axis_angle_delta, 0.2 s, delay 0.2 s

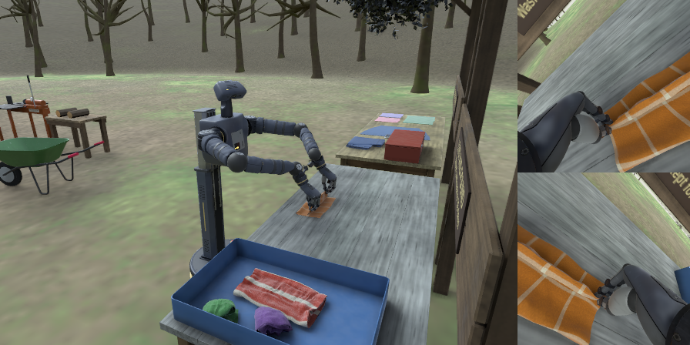R 637 -146 845, -8 -1 -100, 100 -2 -8, 0, tips 13 42 124, 24 48 125, 6 52 126, -10 43 56, -22 42 51. L 642 93 846, -8 0 -100, -100 2 8, 0, tips 14 -38 125, 24 -49 125, 7 -51 126, -10 -43 56, -22 -42 51. Base. Camera 1160 -1661 1616, -45 82 -34, 88 47 -2

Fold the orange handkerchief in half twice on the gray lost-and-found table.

right position: -1.4 0.1 0.6; rotation: 0.08 -1.00 -0.04 0.6; gripper: 0.0; thumb: 0.7 3.9 -2.3; index: -0.7 -1.8 -1.0; middle: -0.3 -2.0 -1.3; ring: 0.0 0.0 0.0; little: 0.0 0.0 0.0
left position: -1.5 0.2 0.6; rotation: 0.12 -0.98 -0.18 0.5; thumb: 0.7 -4.3 -2.4; index: -0.7 2.0 -1.0; middle: -0.3 1.9 -1.2; ring: 0.0 0.0 0.0; little: 0.1 0.1 0.0
base: 0.0 0.0 0.0
